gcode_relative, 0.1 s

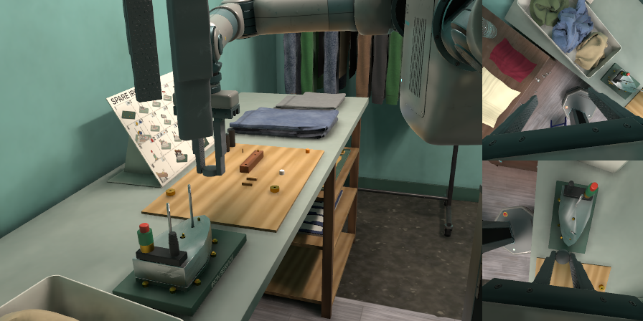R 514 -70 191, 0 0 -100, 96 -27 0, 35. L 443 480 470, 0 0 -100, 50 -86 0, 128. Base. Camera 338 871 565, 11 -93 -35, -99 -10 -4

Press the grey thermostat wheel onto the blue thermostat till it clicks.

T1 G91 G1 X10.4 Y19.0 Z0.3 A0.0 B0.0 C0.0 S21.9
